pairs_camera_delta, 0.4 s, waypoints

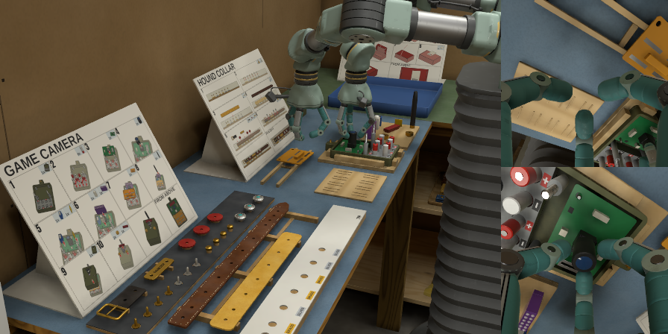R 293 -100 1769, 1 92 39, -91 -16 39, 29, tips 0 -23 146, 20 11 146, -20 11 147. L 141 -77 1625, 0 92 38, -58 -31 75, 27, tips 0 22 133, 18 -10 132, -18 -11 133. Base. Camera 663, 0 -92 -38

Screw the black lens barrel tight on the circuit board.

R: position x=+0 y=+0 z=+1 rotation rx=-0.2 ry=-20.2 rz=-8.2 grip=-23 thumb thumb_x=+0 thumb_y=+7 thumb_z=+0 index index_x=-6 index_y=-3 index_z=+0 middle middle_x=+6 middle_y=-3 middle_z=+0 | L: position x=+0 y=+0 z=+0 rotation rx=-0.1 ry=+0.0 rz=+0.0 grip=+1 thumb thumb_x=+0 thumb_y=+0 thumb_z=+1 index index_x=+0 index_y=+0 index_z=-1 middle middle_x=+0 middle_y=+0 middle_z=+0 | base forward=+0 left=+0 turn_left=+0.0
